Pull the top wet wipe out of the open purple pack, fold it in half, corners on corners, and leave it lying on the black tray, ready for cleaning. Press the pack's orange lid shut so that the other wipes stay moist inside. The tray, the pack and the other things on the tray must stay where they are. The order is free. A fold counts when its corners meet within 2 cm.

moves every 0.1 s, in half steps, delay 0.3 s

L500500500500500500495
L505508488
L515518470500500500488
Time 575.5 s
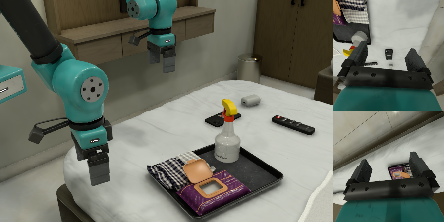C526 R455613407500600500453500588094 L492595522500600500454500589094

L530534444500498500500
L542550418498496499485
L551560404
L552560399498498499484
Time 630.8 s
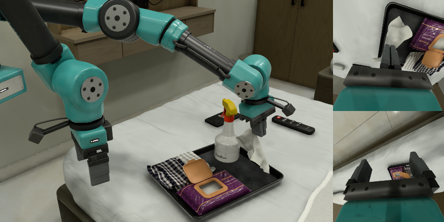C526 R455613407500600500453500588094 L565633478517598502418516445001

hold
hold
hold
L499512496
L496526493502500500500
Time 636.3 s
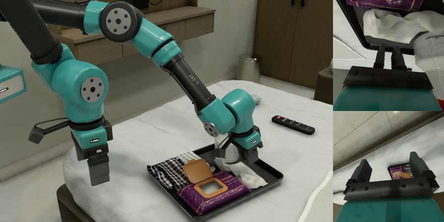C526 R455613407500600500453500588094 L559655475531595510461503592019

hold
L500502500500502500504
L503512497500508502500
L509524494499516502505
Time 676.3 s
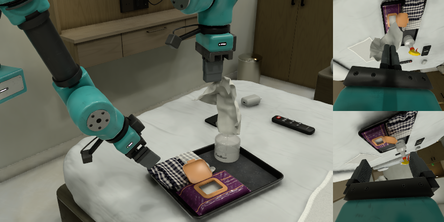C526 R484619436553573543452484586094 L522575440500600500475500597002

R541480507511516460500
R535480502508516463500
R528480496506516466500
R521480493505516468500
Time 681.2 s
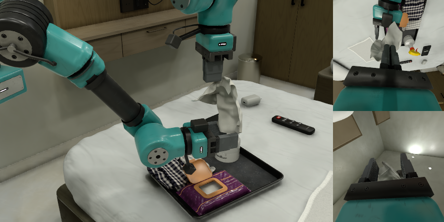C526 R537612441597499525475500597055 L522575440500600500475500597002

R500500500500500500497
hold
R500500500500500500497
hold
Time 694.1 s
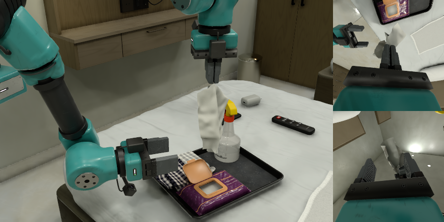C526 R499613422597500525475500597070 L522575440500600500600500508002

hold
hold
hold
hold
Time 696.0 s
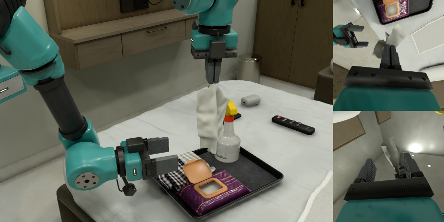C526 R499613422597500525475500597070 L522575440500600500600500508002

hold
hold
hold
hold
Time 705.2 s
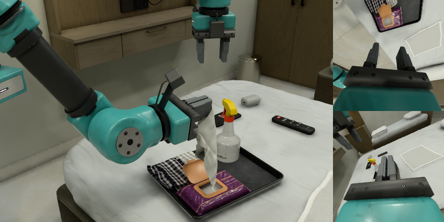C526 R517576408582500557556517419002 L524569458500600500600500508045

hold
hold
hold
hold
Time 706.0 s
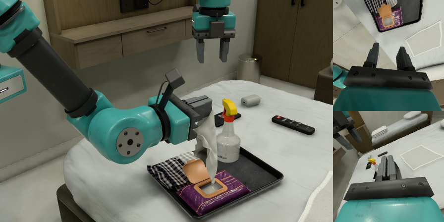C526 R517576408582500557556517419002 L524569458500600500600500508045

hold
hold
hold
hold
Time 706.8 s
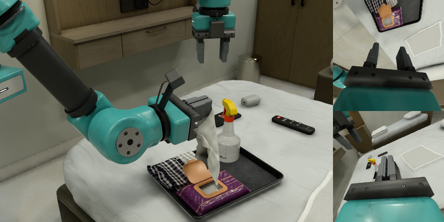C526 R517576408582500557556517419002 L524569458500600500600500508045

hold
hold
hold
hold
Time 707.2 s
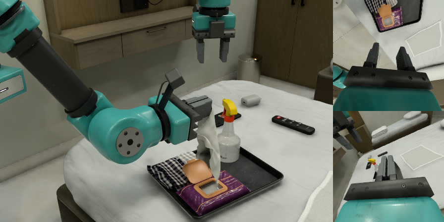C526 R517576408582500557556517419002 L524569458500600500600500508045

hold
hold
hold
hold
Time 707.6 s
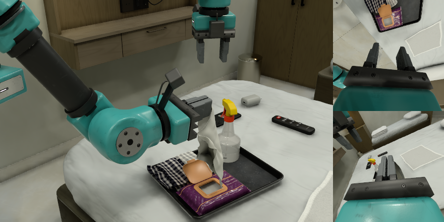C526 R517576408582500557556517419002 L524569458500600500600500508045

hold
hold
hold
hold
hold
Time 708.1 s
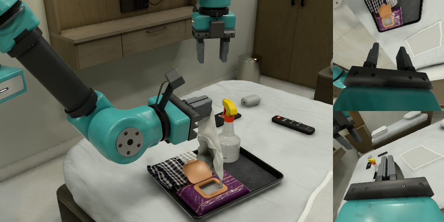C526 R517576408582500557556517419002 L524569458500600500600500508045

hold
hold
hold
hold
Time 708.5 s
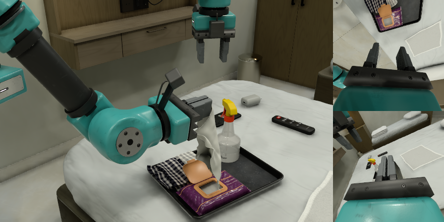C526 R517576408582500557556517419002 L524569458500600500600500508045

R502500516489494507500 L503508514486502501503
R504500534480488513500 L506518527471504501504
R506498542475486516500 L510520535465504500500
R505500540473484517500 L510518533465504498500
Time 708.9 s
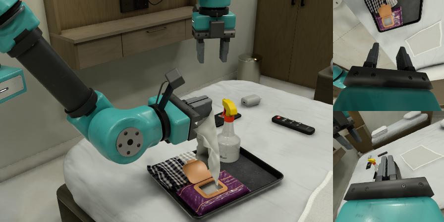C526 R517577409582501557556517419002 L524569458500600499600500508045

R503500540473484517500 L508518535463504499500
R501502541476484518500 L508518535463506500505
R501500541476484518500 L510518535463506500500
R503498540473484517500 L508518533463506500500
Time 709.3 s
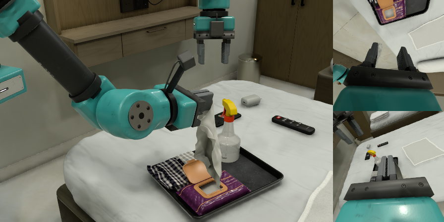C526 R518576417575519564563510423002 L526573464500597476600502505049

R503498540473482517500 L508518535463504499500
R502500536475484516500 L508516535463504499504
R502500536475484516500 L510514535463506500500
R502498536477484516500 L508514533465506500500
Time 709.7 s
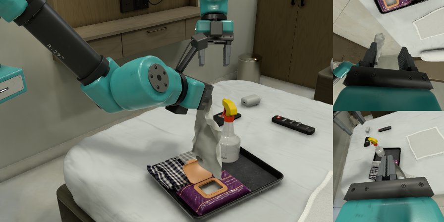C526 R519577426563541566571504430002 L528577472498587450600502500054

R502500534477484516500 L506516534467504502500
R500500535477484516500 L505514532469504501500
R500500533477486516500 L506512523477504499500
R500500533477486516500 L502504510490502500503
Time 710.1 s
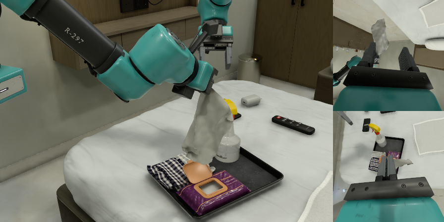C526 R520576434549561563578501438002 L530581479496570429600501496058

R501502522482488512500 L500500500498500500500
R500500508
hold
hold
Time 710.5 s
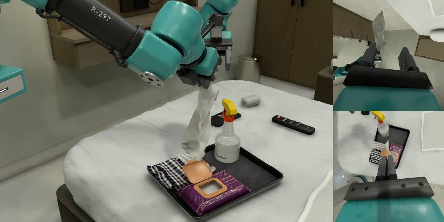C526 R520576441535576555585500447002 L531583484494558418600500493060

hold
hold
hold
hold
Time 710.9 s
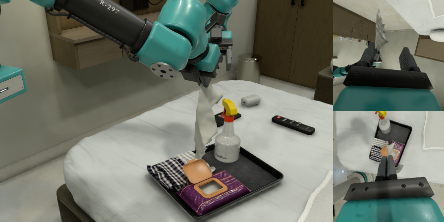C526 R520576443531579553586500449002 L531583484495558418600500494061

hold
hold
hold
hold
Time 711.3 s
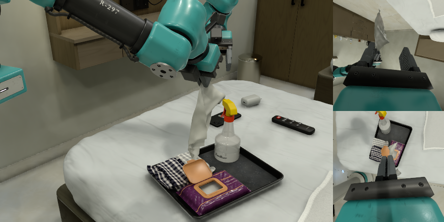C526 R520576442531579553586500449002 L531583484495558418600500494061

hold
hold
hold
hold
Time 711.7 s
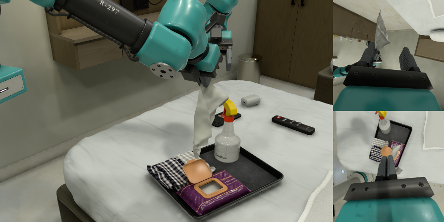C526 R520576442531579553586500449002 L531583484495558419600500494061

hold
hold
hold
hold
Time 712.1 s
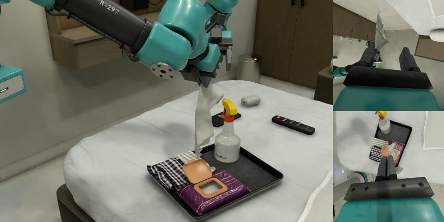C526 R520576442531579553586500449002 L531583484495558419600500494061

hold
hold
hold
hold
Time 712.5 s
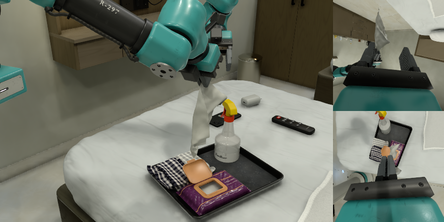C526 R520576442531579553586500449002 L531583484495558419600500494061

hold
hold
hold
hold
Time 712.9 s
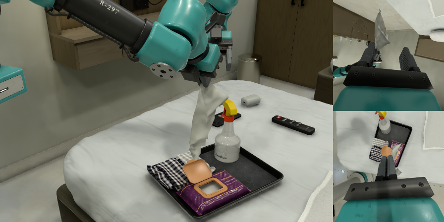C526 R520576442531579553586500449002 L531583484495558419600500494061

hold
hold
hold
hold
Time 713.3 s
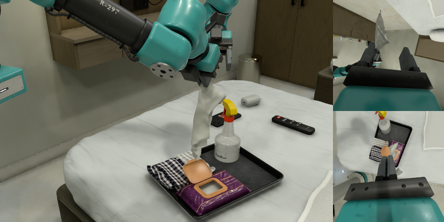C526 R520576442531579553586500449002 L531583484495558419600500494061

hold
hold
hold
hold
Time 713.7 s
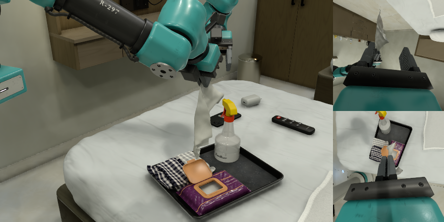C526 R520576442531579553586500449002 L531583484495558419600500494061

hold
hold
hold
hold
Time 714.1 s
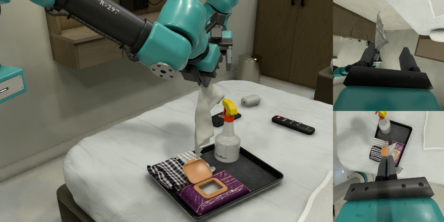C526 R520576442531579553586500449002 L531583484495558419600500494061

hold
hold
hold
hold
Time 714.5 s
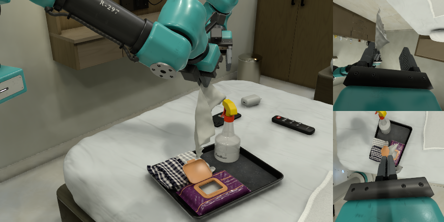C526 R520576442531579553586500449002 L531583484495558419600500494061

hold
hold
hold
hold
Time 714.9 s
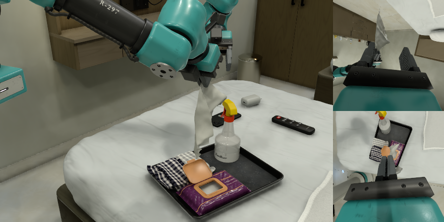C526 R520576442531579553586500449002 L531583484495558419600500494061

hold
hold
hold
hold
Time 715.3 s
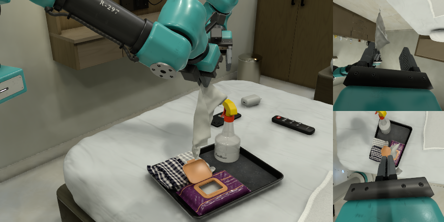C526 R520576442531579553586500449002 L531583484495558419600500494061

hold
hold
hold
hold
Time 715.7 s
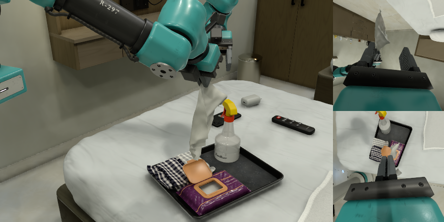C526 R520576442531579553586500449002 L531583484495558419600500494061

hold
hold
hold
hold
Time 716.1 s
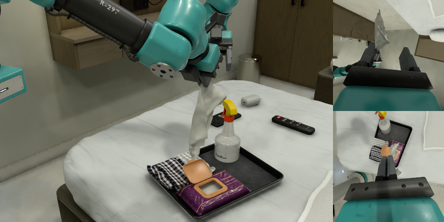C526 R520576442531579553586500449002 L531583484495558419600500494061

hold
hold
hold
hold
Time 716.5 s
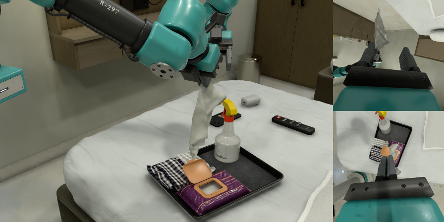C526 R520576442531579553586500449002 L531583484495558419600500494061

hold
hold
hold
hold
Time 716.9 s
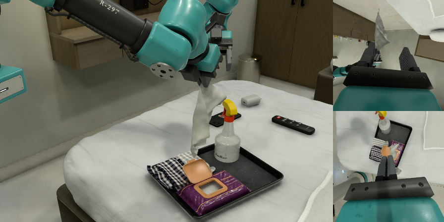C526 R520576442531579553586500449002 L531583484495558419600500494061

hold
hold
hold
hold
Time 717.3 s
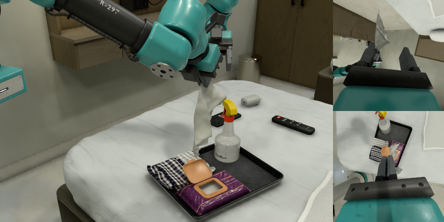C526 R520576442531579553586500449002 L531583484495558419600500494061

hold
hold
hold
hold
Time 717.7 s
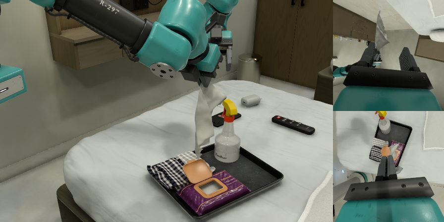C526 R520576442531579553586500449002 L531583484495558419600500494061

hold
L497498480500508500500
L496494458502518500500
L495492444504526499500
L494492440502528500500
L494492438502528500500
